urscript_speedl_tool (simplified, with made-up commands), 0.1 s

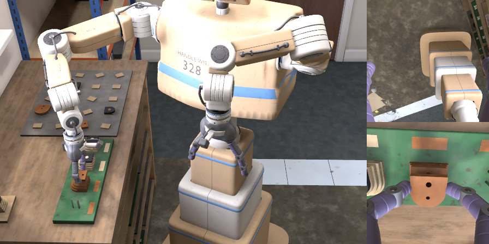R -370 1150 1224, -1 100 0, -5 0 -100, 38, tips 0 -27 146, 0 28 146. L 60 899 985, 0 100 0, -89 0 46, 126, tips 0 75 146, 0 -74 147. Base. Camera 2022, -2 61 79, 100 3 0

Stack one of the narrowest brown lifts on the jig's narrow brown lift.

right: speedl(in_tool([-0.001, -0.009, 0.028, 0.00, 0.00, 0.00]), a=5)
right: rq_move(208)
right: set_thumb([0.000, 0.000, 0.000])
right: set_index([0.000, 0.000, 0.000])
left: speedl(in_tool([0.000, 0.000, 0.000, 0.00, 0.00, 0.00]), a=5)
left: rq_move(0)
left: set_thumb([0.000, 0.000, 0.000])
left: set_index([0.000, 0.000, 0.000])
set_base([0.000, 0.000, 0.00])
